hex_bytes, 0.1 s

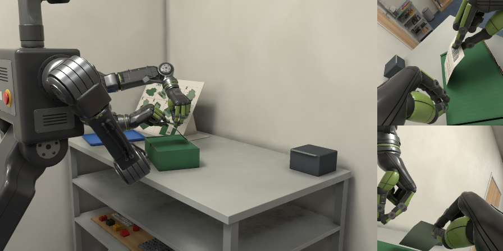R -83 285 1437, 84 47 29, 50 -87 -4, 0, tips 15 40 124, 17 51 125, 6 45 63, -11 43 56, -22 42 51. L -47 310 1551, 1 100 -2, -55 3 83, 0, tips 15 -41 124, 24 -50 125, 6 -50 125, -10 -41 60, -22 -40 55. Base. Camera 442, 0 20 98, 100 0 0

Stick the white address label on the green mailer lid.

7FB7C2815800800800FFF80080080080080080080080080080080080080080080081A7B3824800800800FFF800800800800800800800800800800800800800800800800800800
